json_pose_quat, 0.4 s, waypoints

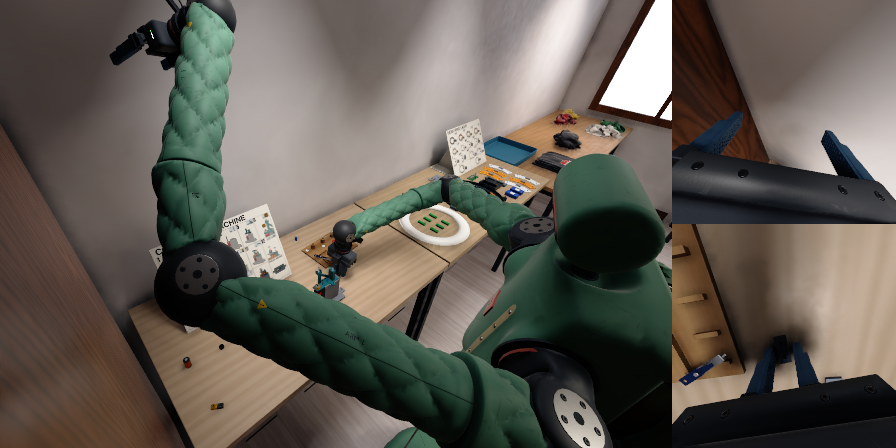R 652 -284 12, 1 0 -100, -98 20 -1, 25. L 1008 76 788, 87 18 -47, 7 -97 -24, 110. Base. Camera 297 570 950, 33 -73 -60, -89 -46 6
{"right": {"position": [0.652, -0.284, 0.012], "rotation": [0.003, -0.631, 0.776, -0.002], "gripper": 0.025}, "left": {"position": [1.008, 0.076, 0.788], "rotation": [0.121, -0.855, 0.030, -0.503], "gripper": 0.110}, "base": [0.000, 0.000, 0.000]}

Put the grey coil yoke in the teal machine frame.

{"right": {"position": [0.652, -0.284, 0.020], "rotation": [0.003, -0.633, 0.774, -0.002]}, "left": {"rotation": [0.120, -0.856, 0.030, -0.503]}}
